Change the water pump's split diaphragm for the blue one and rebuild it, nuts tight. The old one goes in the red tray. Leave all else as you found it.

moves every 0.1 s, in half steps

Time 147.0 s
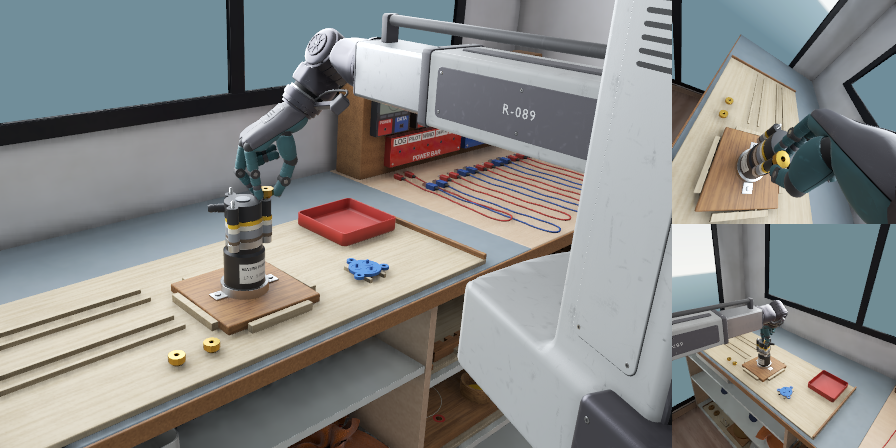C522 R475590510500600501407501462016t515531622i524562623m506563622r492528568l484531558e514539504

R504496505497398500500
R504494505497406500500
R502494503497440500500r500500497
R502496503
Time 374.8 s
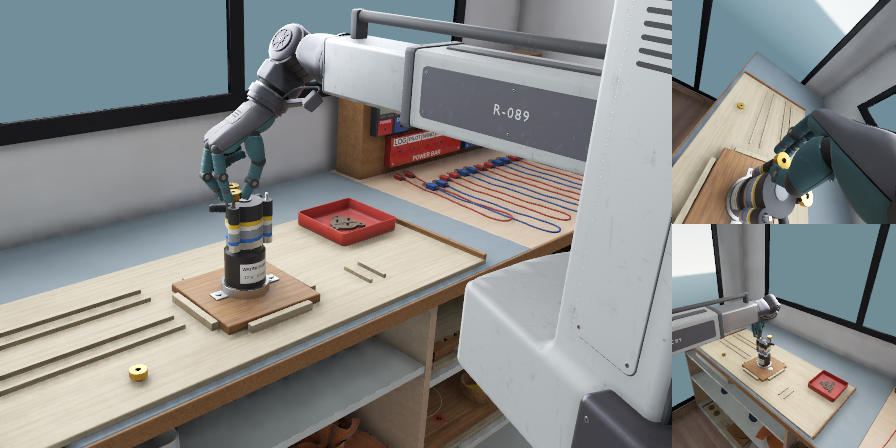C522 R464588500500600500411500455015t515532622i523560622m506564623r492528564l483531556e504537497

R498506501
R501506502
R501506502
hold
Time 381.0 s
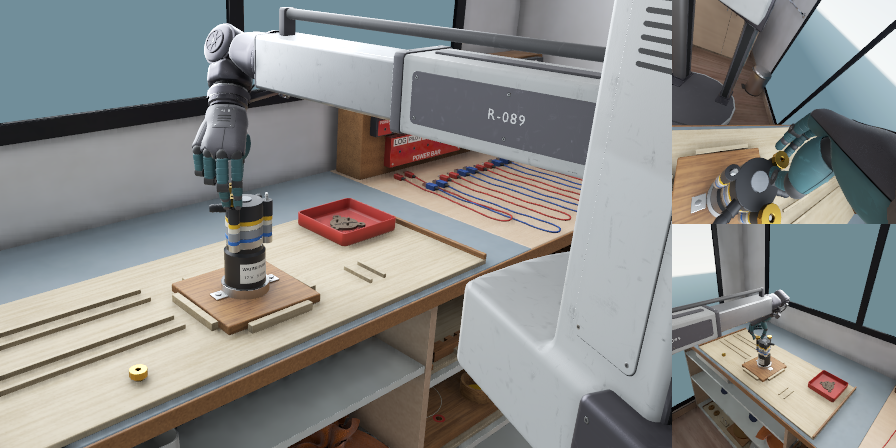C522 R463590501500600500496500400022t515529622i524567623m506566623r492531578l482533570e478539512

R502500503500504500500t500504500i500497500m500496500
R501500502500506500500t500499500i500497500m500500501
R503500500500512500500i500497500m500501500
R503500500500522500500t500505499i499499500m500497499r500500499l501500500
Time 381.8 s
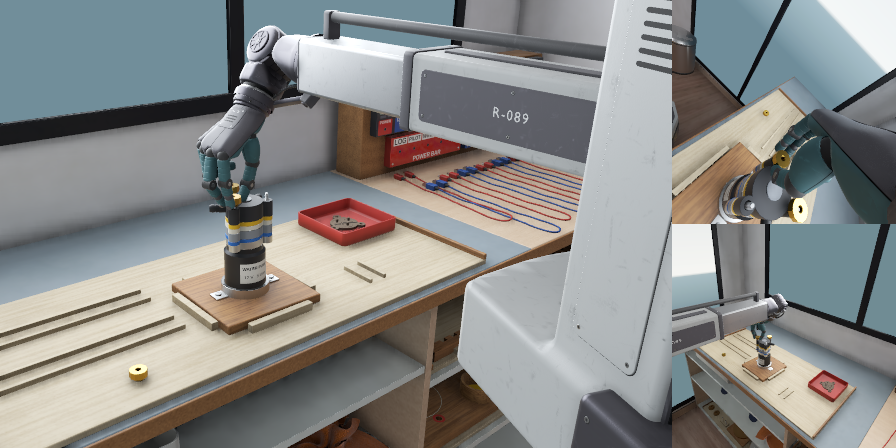C522 R463590501501600500429501430018t514531621i523564622m507565623r492530574l483531566e495539507

R499500498501620502500t502511497i499495499r500499496l501499496
R500500500502620503500t502513496i499495499m499493498r500499496l501499496
R500500500502620503500i499495499r500499496l501499496
R498500501503620500500t502514495i499494498m500493497r500499496l501500496
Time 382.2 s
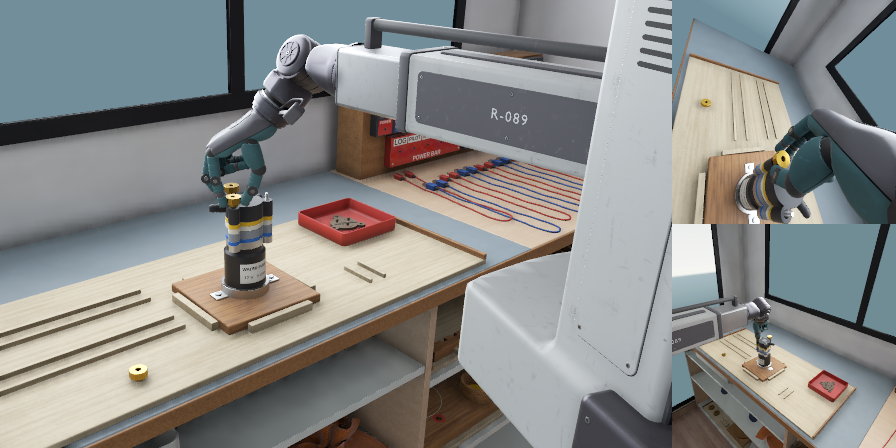C522 R463590500501600499400501509017t514531621i523563623m506564623r492529570l484530561e508539487

R498500501503618500500r500499496
R498500501504616502500r500499496l500500498
R498498504504614502500
R498498504503614500500i500495499r500500496l500500499
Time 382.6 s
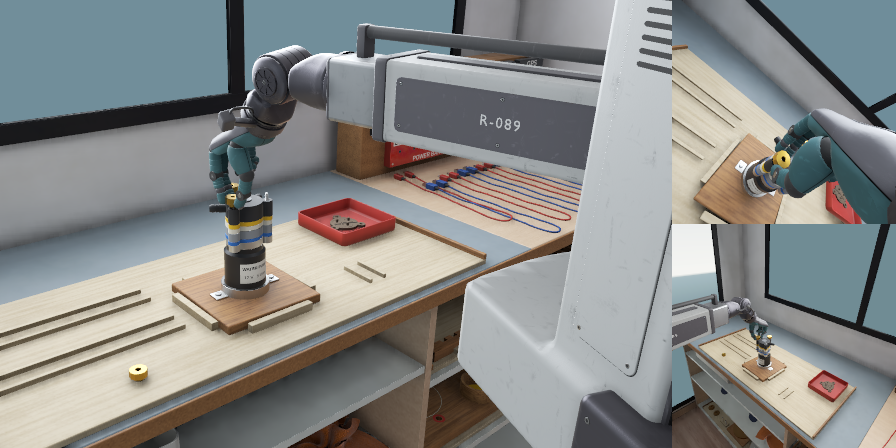C522 R463590500500600498440501580017t515531621i523562622m506564622r492528567l483530558e504539468

R498496504504616499500
R499496506504620499500
R499496506504622499500
R499496506502622499500
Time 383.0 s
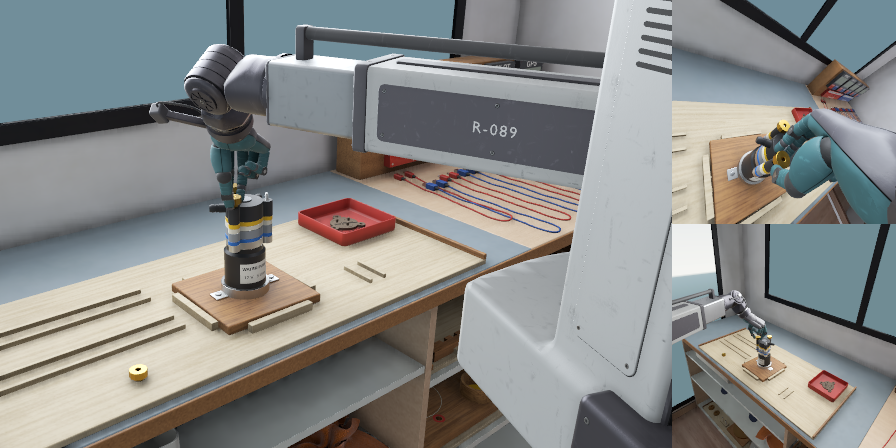C522 R463590500499600499522501598016t514531621i524562622m506564622r492528565l483531557e486539461

R501496504502622499500
R501496504502620499500
R501496504500620497500
R502496503499618498500
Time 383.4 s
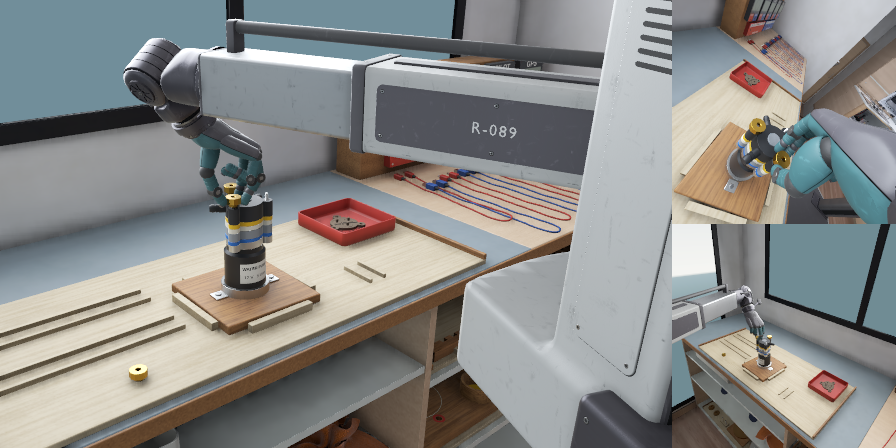C522 R463590501499600500589501546016t514532621i524562622m506565623r492528565l483531557e464539471

R502494503499580498500
R501494502498534497500
R501496502t502511497i499496499r500501498
Rt502508498i499497500m500493498
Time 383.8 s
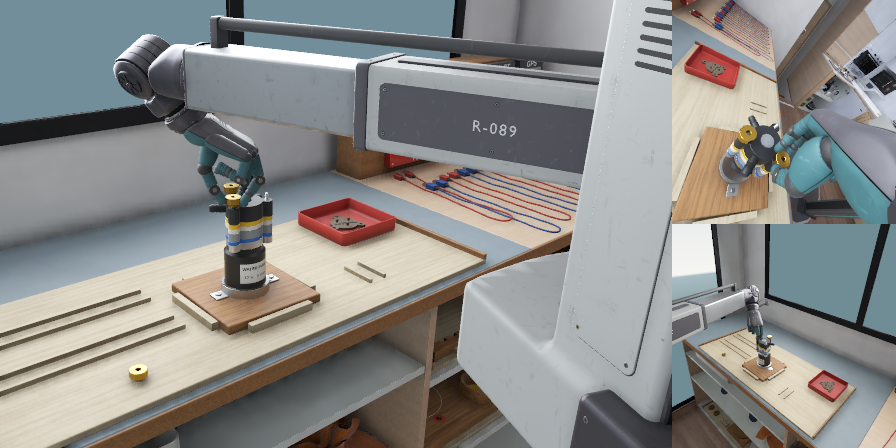C522 R463590501500600500597500522016t515532621i524562622m506565623r492529565l483531557e458539479

R501496502500500500500t501508498
hold
R501498502500498500500t501505498i500498499m500496498
R501498502500494500500t500501500i500500499m500499500r499500500
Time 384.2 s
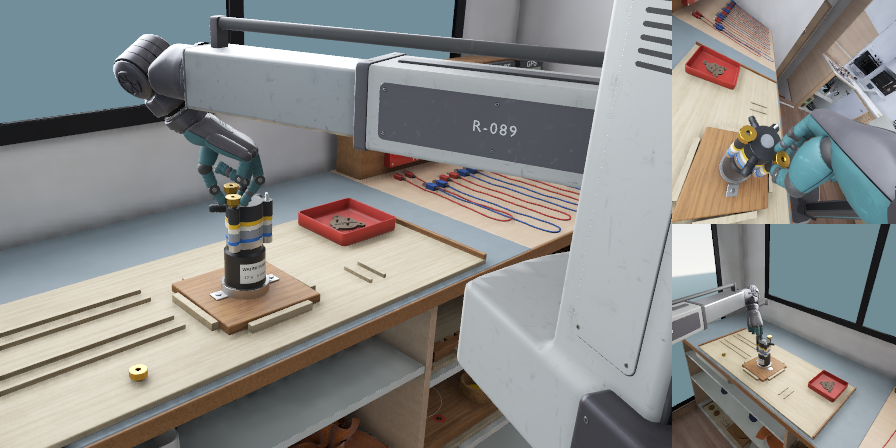C522 R463590501500600500597500523017t515532621i524563623m507565623r493529564l483531557e458539479

R501498502500474500500t500499500i500501500m500501500r500499500
R501498502500432500500r500499500
R500498500498396501500t500499499i500501500m500501499r500500499
R502498499500380500500t500499500i500501500
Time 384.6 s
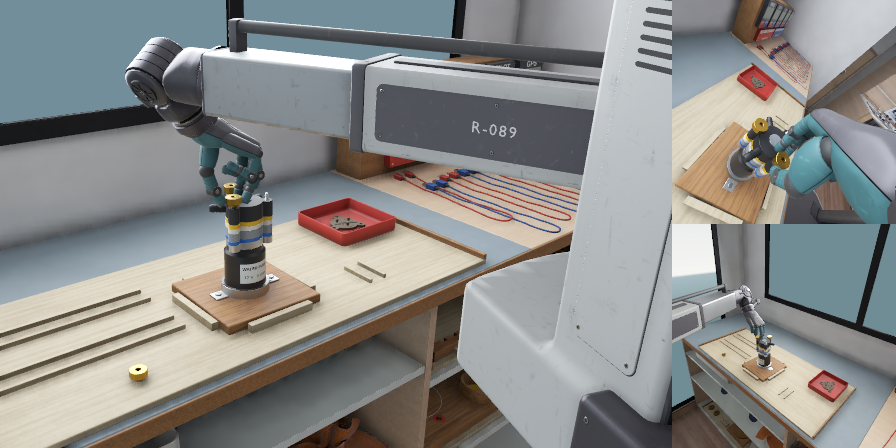C522 R462590501500600499571501570021t515530621i524564623m507567623r493528565l483530557e465539470

R502500499500378500500t500498500i500503500m500502500
R503502500500378500500i500502500m500502500
R503502500500376500500
R503500500500376500500
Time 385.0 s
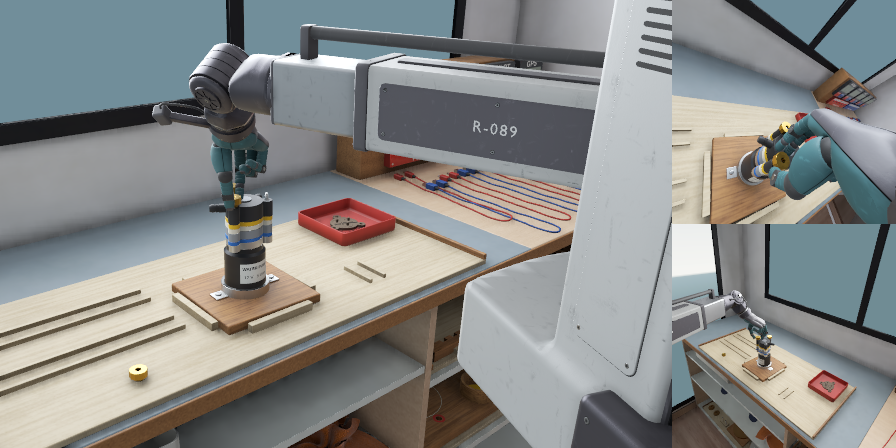C522 R463590500501600499490501599024t515528622i524566623m507569623r492528565l483530557e487539461

R503500500500378503500t500499500i500501500r500500503l500500502
R503500500498382504500i500502500r499501506l500500505
R504500499500384503500r499500506
R504500502498384501500r500500505l499501509
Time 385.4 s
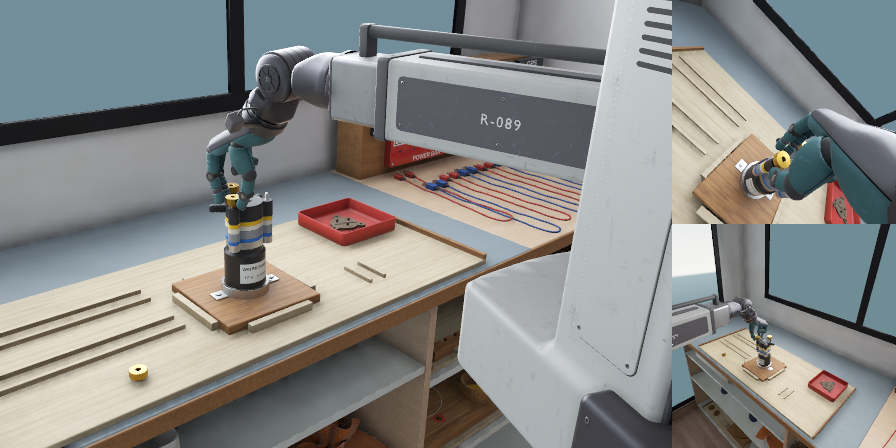C522 R463590500502600500418501558026t515527622i524568623m507569623r492529571l483530561e505539469

R502500503497382502500t500499500r500500504l499501506
R502498503497380502500i500501500r500501503l500501504
R504498505497378502500r499501503l500501502
R504498505497378502500l500501502
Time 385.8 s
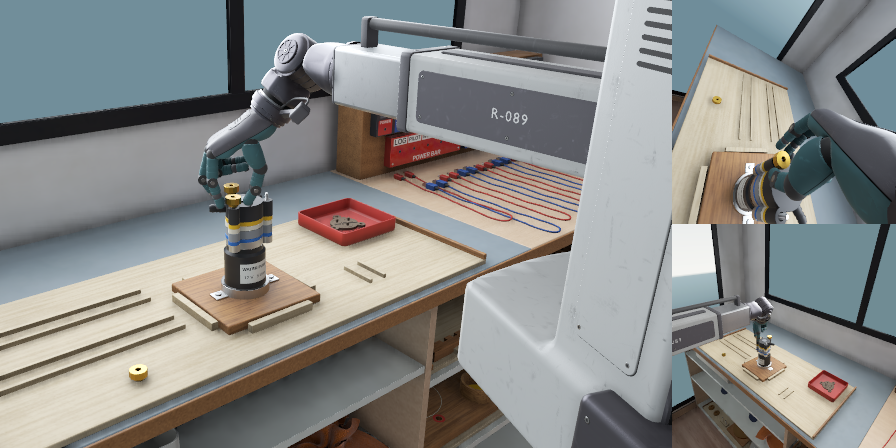C522 R463590500501600502403501475027t515526622i524569623m507569623r492530575l482531567e507539490

R504498505496378501500r500501502l500501502
R502498503494378499500r500501502l500501502
R501498504496378498500l500501502
R501498504496378498500r500501501l500500503
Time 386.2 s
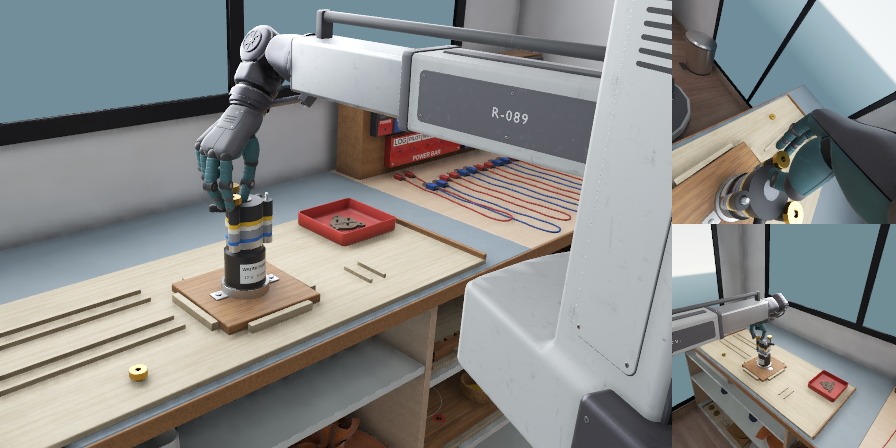C522 R463590501500600502458501409027t515526622i524569623m507569623r491531577l482533569e492539508

R501498504496388498500l500500501
R502498503496432498500l500500501
R501498502
hold
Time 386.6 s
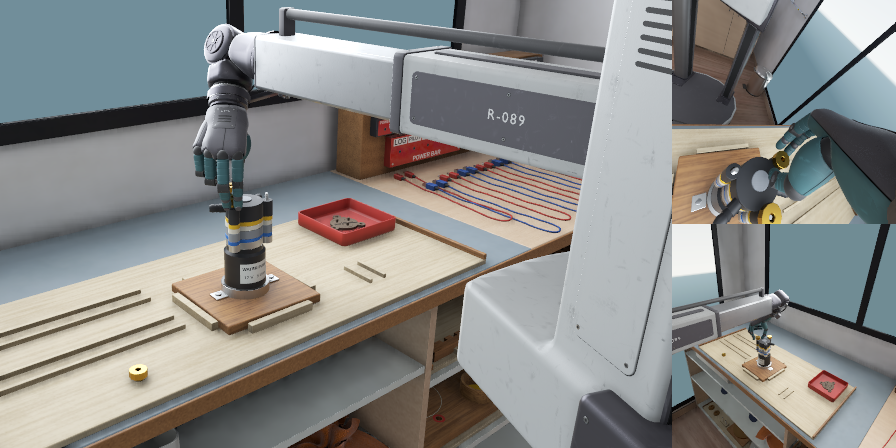C522 R464590501500600500498500400027t515526622i524569623m507569623r492531578l481532570e478539512

hold
Rt500501500m500498500l501500501
Rt500504500i500497500m500495500
R503500500500502500500i500494500
R503500500500504500500t500504500i500498500m500495500
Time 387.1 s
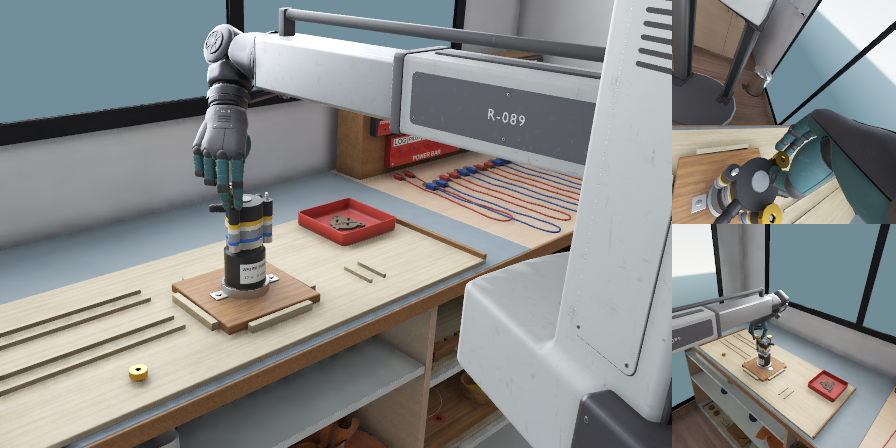C522 R464590501500600500497500400021t515529622i524565623m507566623r492531578l482532570e478539512

R501500502500506500500t500503500i500497500m500500499
R502500503500508500500t500499500i500497500
R502500503500512500500i500497500
R501500502500520500500t500502500i500501500m500498500
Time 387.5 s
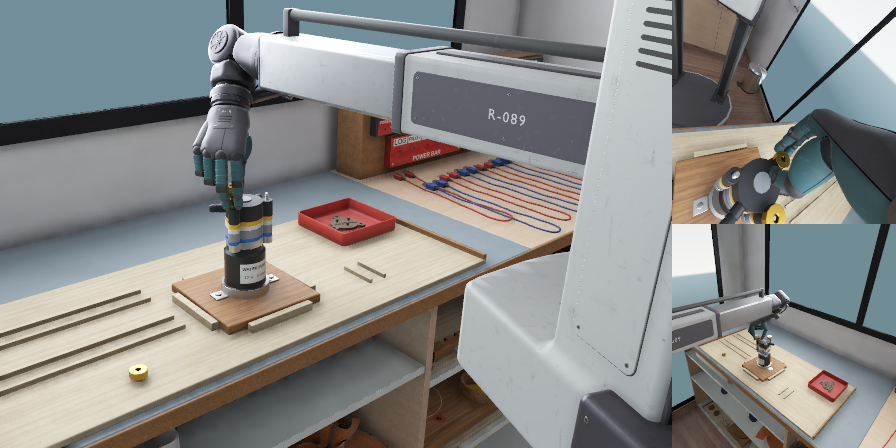C522 R464590501500600500489500401021t515529622i524563623m507567623r492531578l482532570e480539512

R503500500501556502500t501508498i499499499m499495499r500499498l501500499
R502500499501596502500t501513496i499497499m499493498r500499496l501499496
R502500499501616502500i499494499l502499496
R500500500501620502500t502513496i499494499m500493498r500499496l502499496
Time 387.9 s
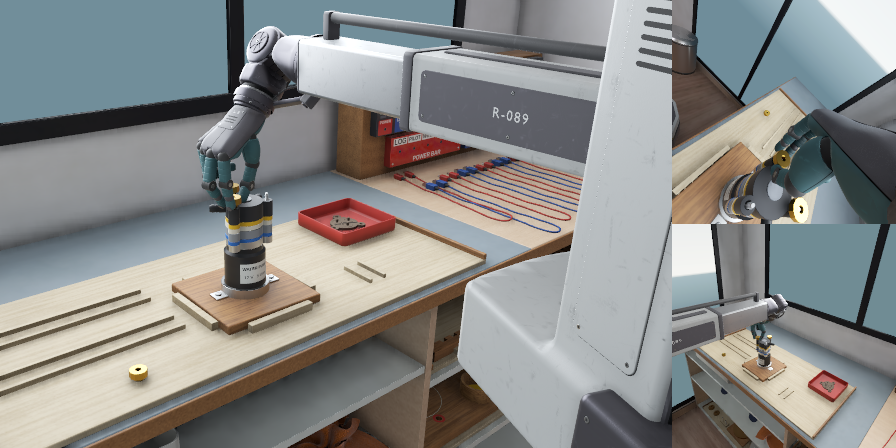C522 R464590501501600500429501430017t515532621i524564623m506565622r492530575l483531567e494539507

R499498498501620502500t502513496r500499496l502499496
R500500500501620502500t502514496i499493499m500493498r500499496l501499496
R500500500502620503500t502514495r500499496l501499496
R498500501504622502500r500499496l501500497
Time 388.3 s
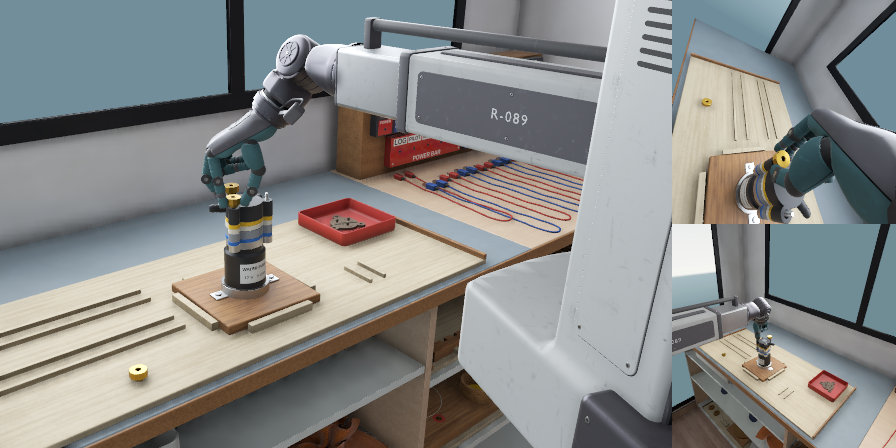C522 R463590500501600499400501509017t515532622i524563623m506564623r492529571l484530562e508539488

R498500501504618502500r500499496l500500497
R498498501504616502500r500499496
R500498503503614500500r500499496l500500498
R498498504503614500500
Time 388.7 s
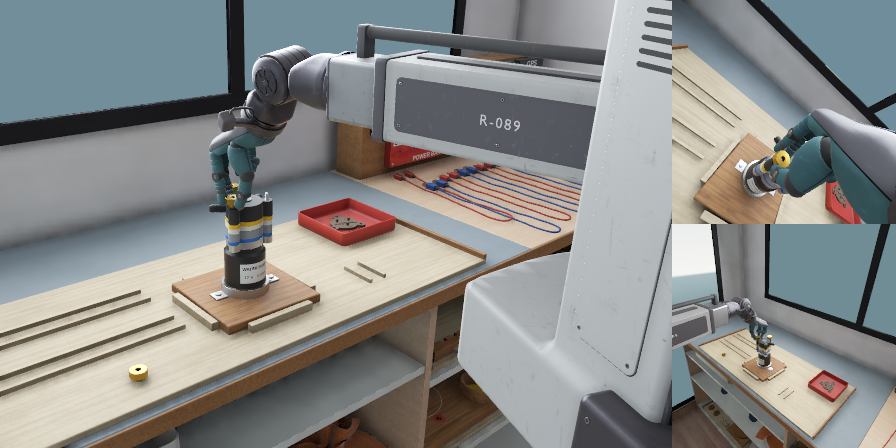C522 R463590500500600498440502580016t515532621i524562623m506564623r492528567l483530558e504539468

R498498504504616499500r500500497l500501499
R499498506504620499500
R499496506503622500500
R499496506503622500500r500501498l501500500
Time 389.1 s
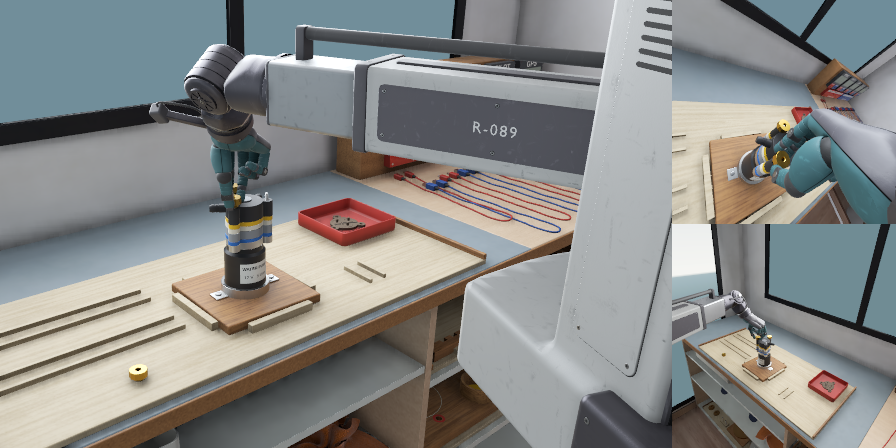C522 R463590500499600499522501598016t515531621i524562623m506564623r492528565l483531557e486539461

R501496504502620499500
R501496504500620497500
R501496504500620497500
R502496503499618498500
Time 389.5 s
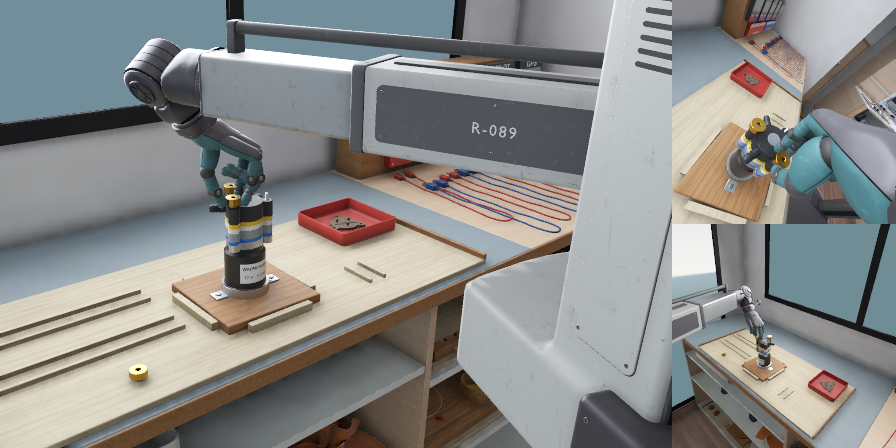C522 R463591501499600501588501547016t514531621i524562623m506564623r493529565l483531557e464539471

R502496503499582498500
R502494503498536497500
R501496502
R501496502
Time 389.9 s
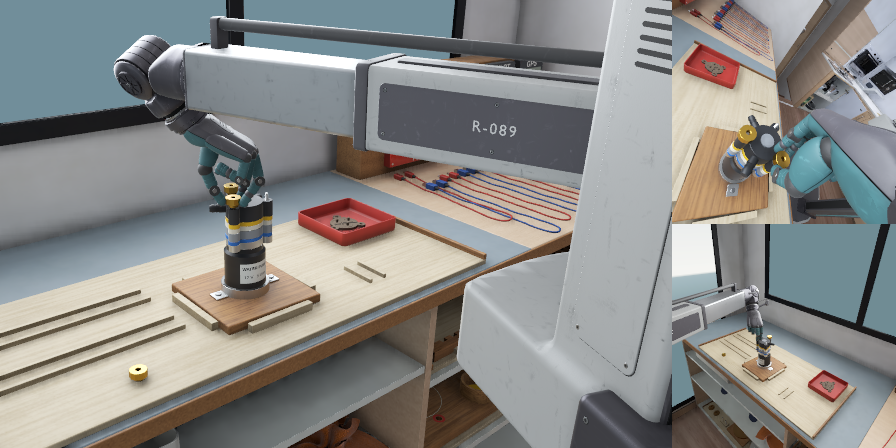C522 R463590501500600500598500522016t514532621i524562623m506564623r493529565l483531557e458539479

Rt502512496i499496498r499500498
R501496502500496500500t501505499i499498500m500497499r500500499
R501496502500488500500t500499500i500499500m500501500r501500500
R501496502500452500500i500501500r501500500
R501498502500410500500t500499500m500501500r499500500
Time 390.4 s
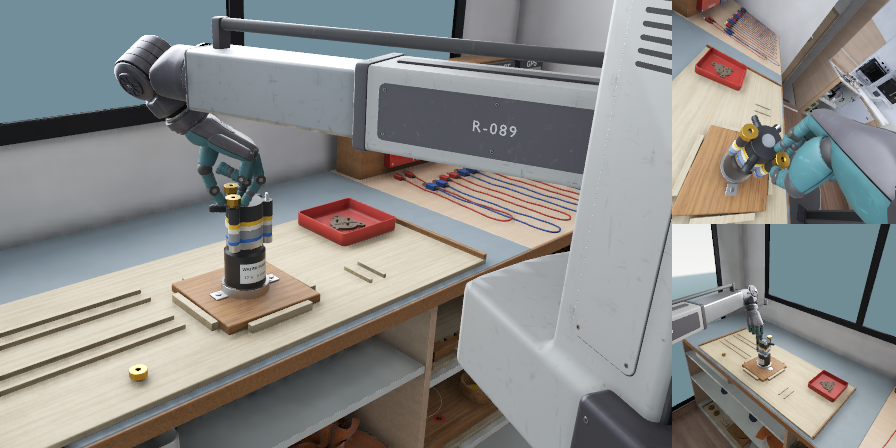C522 R463590501500600500593500536019t514530622i524563623m506566623r493529565l484531557e460539476

R502500499500386500500i500501500r499500500
R502500499500380500500t500498500i500503500m500502500
R502500499500378500500t500496500i500504500m500503500
R503500500500376500500t499496499
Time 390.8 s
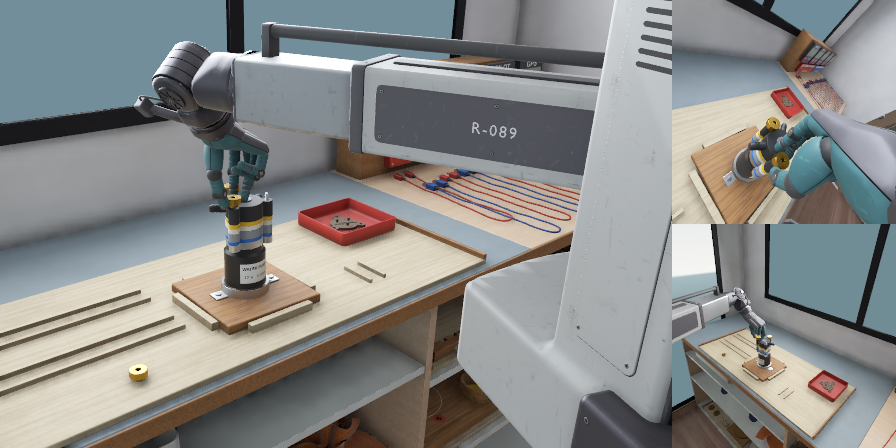C522 R463590501501600499534501594024t515528622i524566623m506568623r492529565l484531557e478539462

R503502500498378501500t500498500i500504500r500500503l500500505
R502502499498378501500i500502500r500500505l499500505
R503502500500380503500r499502508l499501509
R504500502500382503500
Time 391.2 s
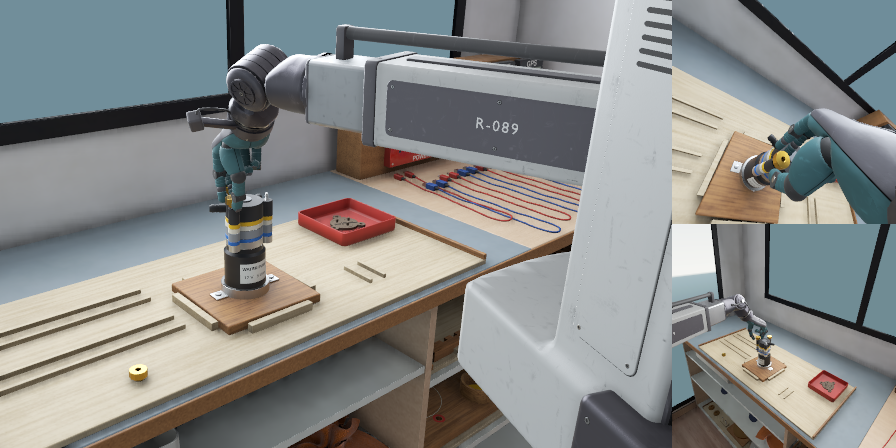C522 R463590500502600499449501586028t514526622i524569623m506569623r492529571l483531562e500539465

R504500502498384504500r499502505
R504500502497382502500r500501503l500501504
R502500503497382502500r500501503
R502498503497380502500
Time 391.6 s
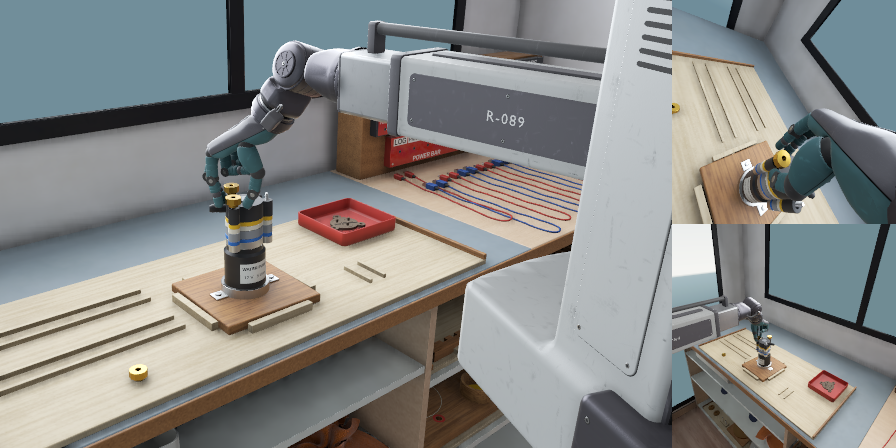C522 R463590500502600501402501519028t514526622i524569623m506569623r492531576l482532568e508539481

R502498503497378502500l500501502
R502498503496376501500l500501502
R502498503496376501500
R501498504496378501500
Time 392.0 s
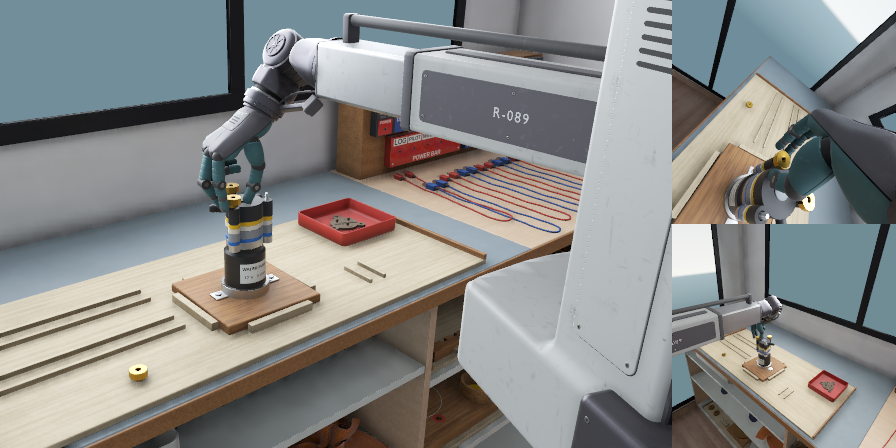C522 R464590500500600502423501436028t514526622i524569623m506569623r492532578l482533570e499539502

R501498504496378498500l500500501
R501498504496380498500
R501498504496410498500
R502498503496456498500
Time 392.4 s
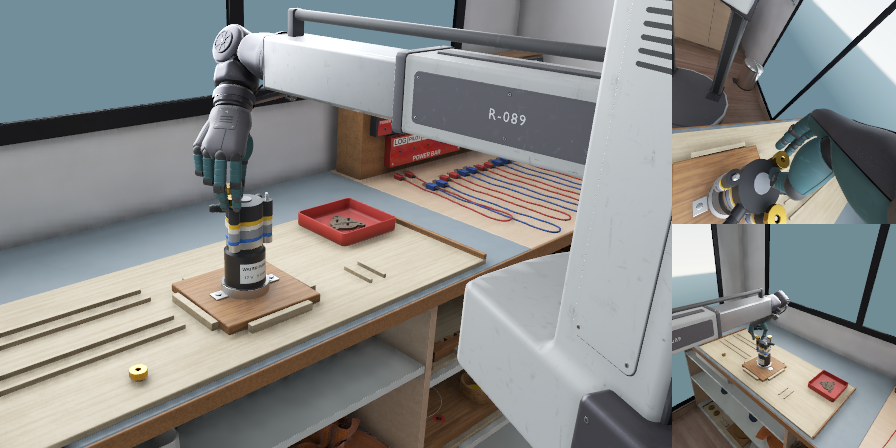C522 R464590501499600501492501400026t515527622i524569623m506569623r492532578l482532570e480539511

Rt500499501
hold
hold
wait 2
Rt501501500i500498500m501499500
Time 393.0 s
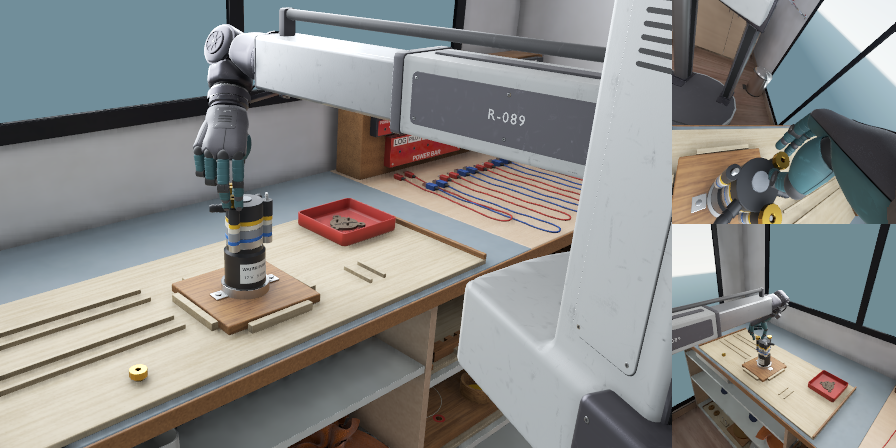C522 R464590501500600500498500400027t515526622i524569623m506569623r492532578l482532570e478539512

Rt500505500i500495500m501496500
R501500502500502500500t500506500i500494500m500494500
Rt500506500i500495500m500494500
R501500502500504500500t500503499m500498499
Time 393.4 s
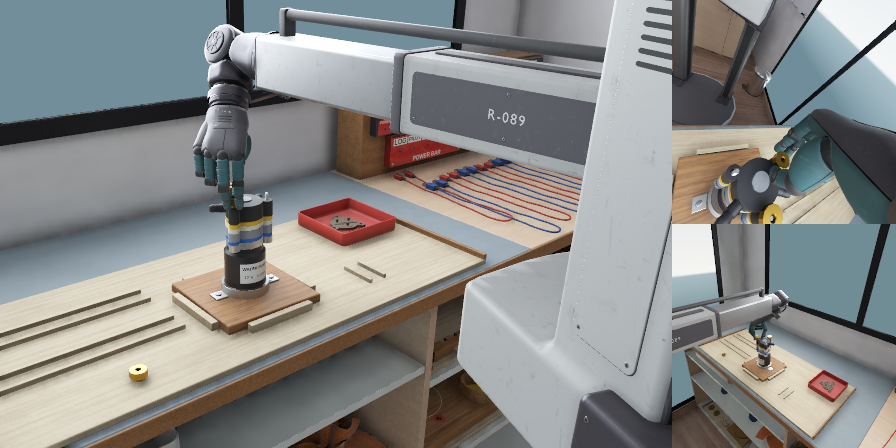C522 R464590501500600500497500400019t515530623i524563623m506565624r492532578l482532570e479539512

R501500502500506500500t501509497i499496499m500496498r500499497l501500498
R501500502500508500500t501514494i499493498m499493496r500499496l502499496
R501500502500510500500t501513495i499495498m499494497r500499496
R501500502500520500500t501509497i499496499m500495498r500499496l502499496
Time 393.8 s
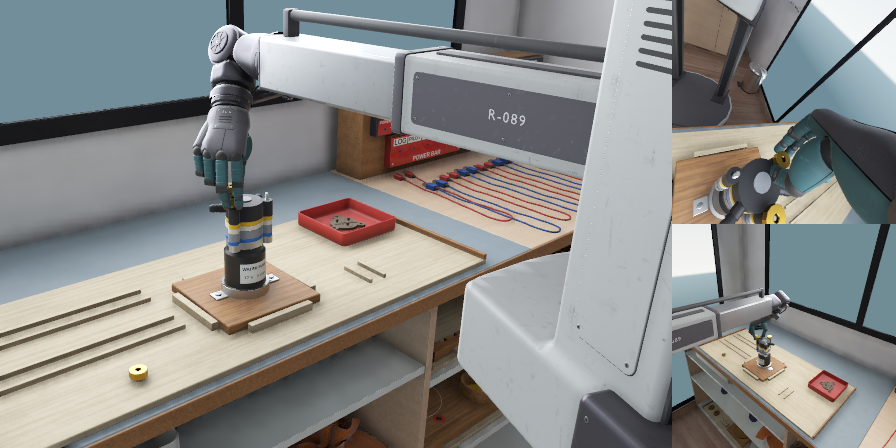C522 R464590501500600500490500401016t515532621i524562622m506564622r492531574l483531567e480539512

R500500500501558502500r500499496l501499496
R500500500501596502500r500499496l501499496
R502500499501616502500r500499496l501499496
R500500500501618502500t501510496i499495499m499494498r500499496l501500496
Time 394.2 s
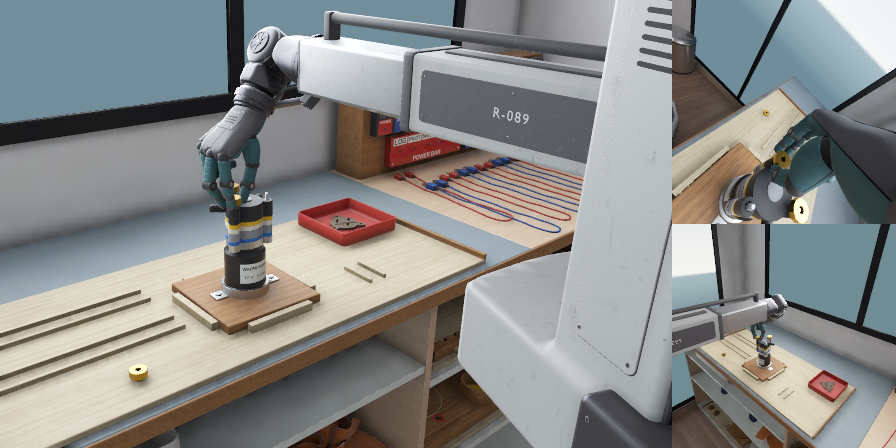C522 R464590500501600500429501430017t515532622i524562623m507565622r492529570l483530561e495539506

R500500500501620502500t501512496i499494499m499493498r500499496
R500500500501620502500t501514496r500499496l501500498
R498500501501620502500r500500496l500500498
R500502503503618500500t502514495r500500496
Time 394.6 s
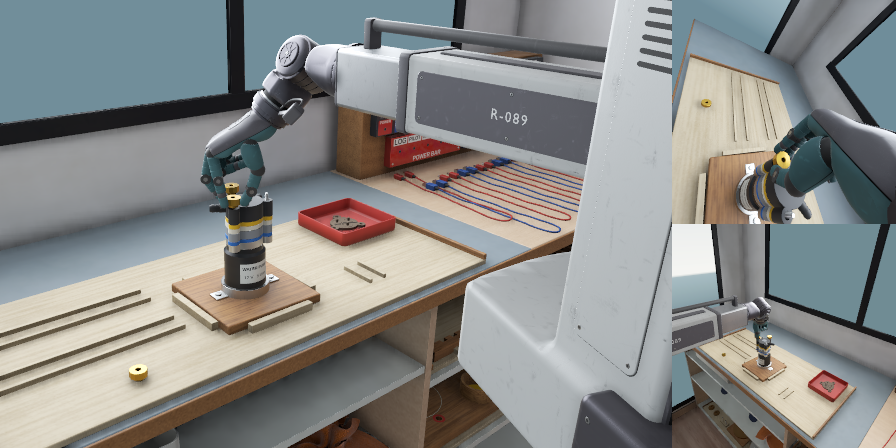C522 R463590500501600499400501510016t514531622i524561623m506564623r492529566l483530558e508539487

R500500503503618500500l500501499
R500500503504614499500
R499500506504614499500
R499500506504614499500
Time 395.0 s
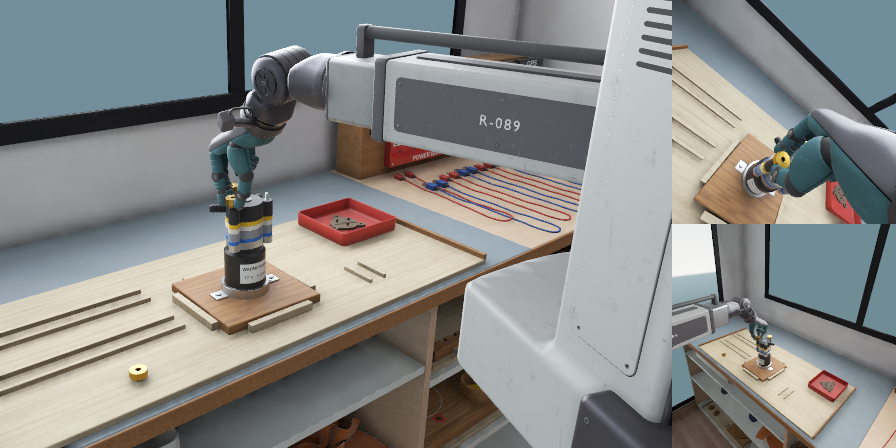C522 R463590500500600499440501580016t515532622i524561623m506564623r492529565l483531557e504539468

R501498504504616499500
R501498504503620500500
R502498506502622499500
R502498506502620499500
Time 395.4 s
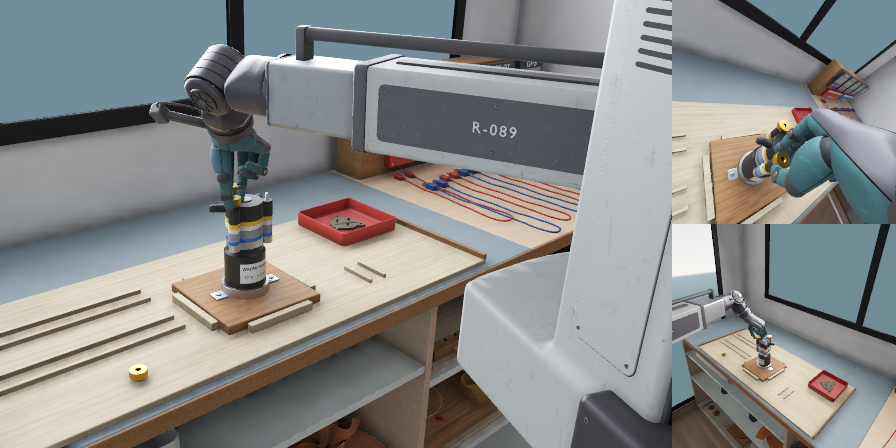C522 R463590501499600499522501598016t515532622i524561623m506564623r492529565l483531557e486539461

R501498504500620497500
R502496503500620497500
R502496503499620498500
R502498503499618498500
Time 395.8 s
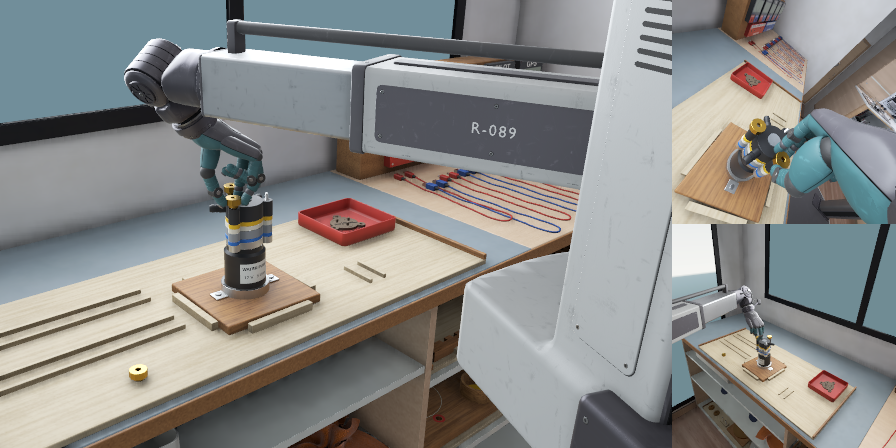C522 R463591501498600501589501547016t515532621i524561623m506564623r492529565l483531557e465539470

R501496502498582497500
R501496502498536497500
Rt501511497m500493497r499500498
Rt501508497i499497499m500494497l501500500
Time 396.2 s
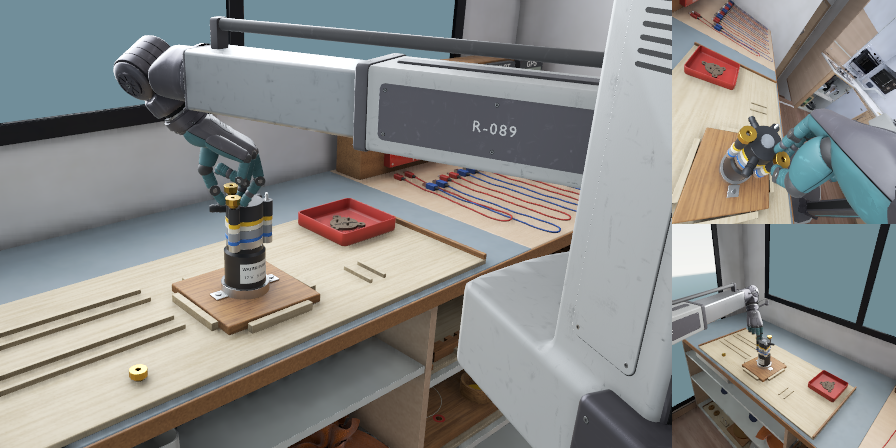C522 R463590501500600501598500522016t514532622i524561623m506565623r492529564l483531557e458539479

Rt501507498m500495498
R503496500497496500500t500503499i500499500m500498499r500500499l501500500
R503496500498488501500t500500499i500499500m500500501r500500501l500500501
R500498500500452500500t500500499i500500501m500501500
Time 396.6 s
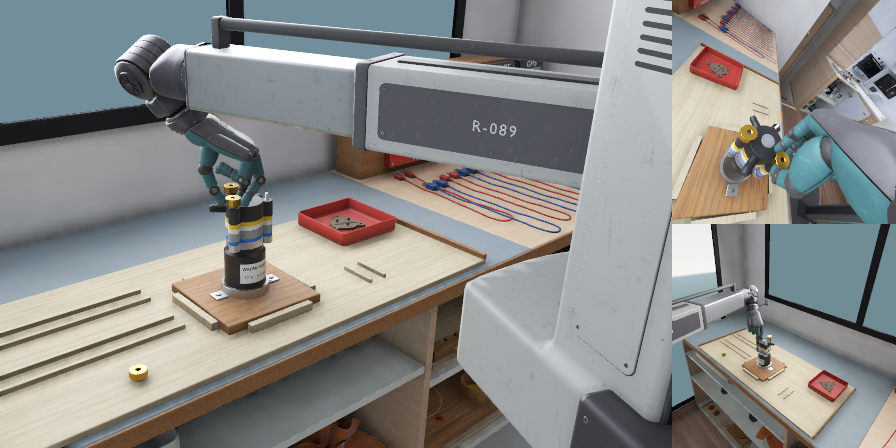C522 R463590501500600500596500529018t515530621i524562623m506565623r492529565l483531557e459539478

R500500500500410500500t500500499
R500500500500386500500t500499500i500501500m500501499
R502500499500378500500t499498500i500502500m500502500
R502500499500378500500t499496500i500504500m500504500
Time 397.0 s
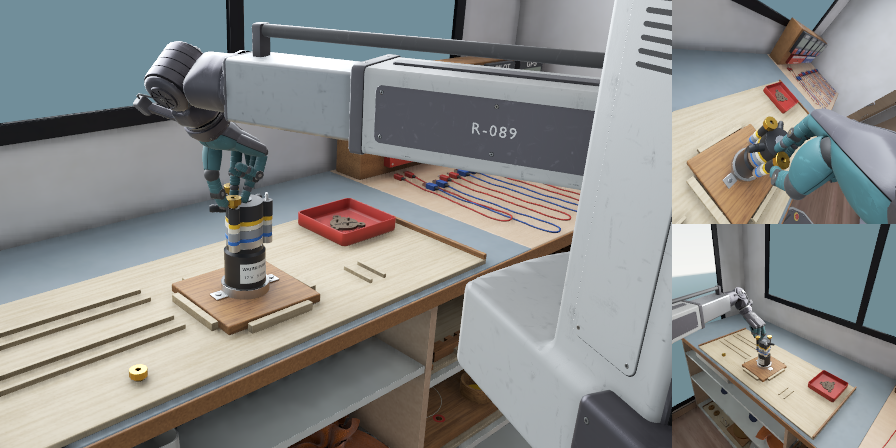C522 R463590501500600499544501590022t515529621i524564623m506567623r492529565l482531557e473539465

R503500500500376500500t500497500i500505500m500503500r500500502l500500502
R503500500500376500500t500498501i500504500m500501500r500501505l500500505
R502500499498378501500r500501505l500501509
R503502500498380501500
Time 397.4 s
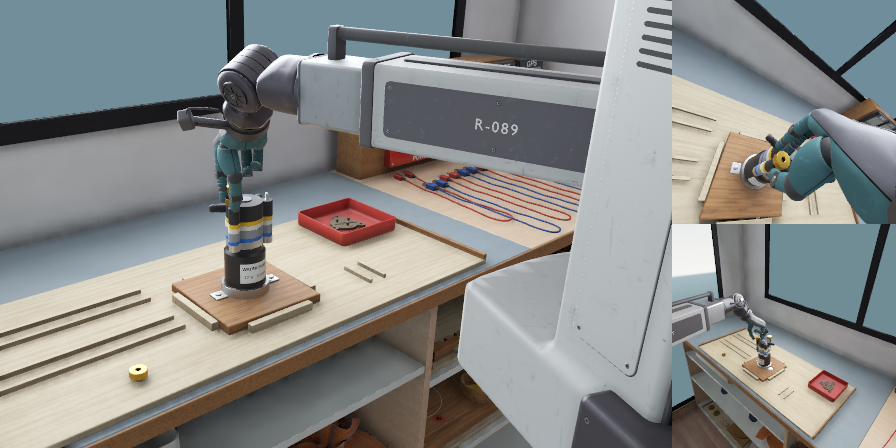C522 R463590500502600499459502591028t514526622i524568623m506569623r492529570l482531563e495539462

R504500502500382503500r500501503l500501506
R504500502500382503500r499501503l500500504
R504500502498384504500r499501503l500501504
R502500503497382502500r499501503l500501503
